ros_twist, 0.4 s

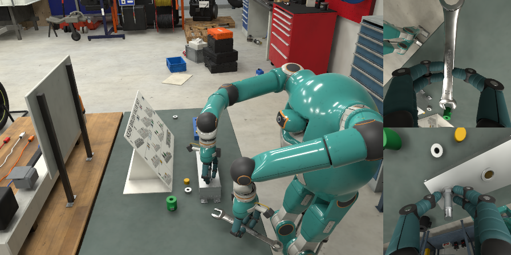R 500 87 81, -2 1 -100, -53 -85 0, 22, tips 0 -20 146, 12 19 146, -12 19 146. L 461 375 103, -11 -9 -99, 79 59 -14, 12, tips 0 17 130, 12 -13 131, -12 -12 131. Base. Camera 732 1007 830, -16 -86 -49, -98 20 -4

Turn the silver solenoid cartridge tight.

right_twist: {linear: {x: -0.004, y: 0.002, z: 0.002}, angular: {x: 0.01, y: -0.02, z: 2.22}}
right_gripper: {position: 0.022}
right_thumb: {thumb_x: 0.000, thumb_y: 0.000, thumb_z: 0.000}
right_index: {index_x: 0.000, index_y: 0.000, index_z: 0.000}
right_middle: {middle_x: 0.000, middle_y: 0.000, middle_z: 0.000}
left_twist: {linear: {x: 0.000, y: 0.000, z: 0.000}, angular: {x: 0.00, y: 0.00, z: 0.00}}
left_gripper: {position: 0.000}
left_thumb: {thumb_x: 0.000, thumb_y: 0.000, thumb_z: 0.000}
left_index: {index_x: 0.000, index_y: 0.000, index_z: 0.000}
left_middle: {middle_x: 0.000, middle_y: 0.000, middle_z: 0.000}
cmd_vel: {linear: {x: 0.000, y: 0.000}, angular: {z: 0.000}}
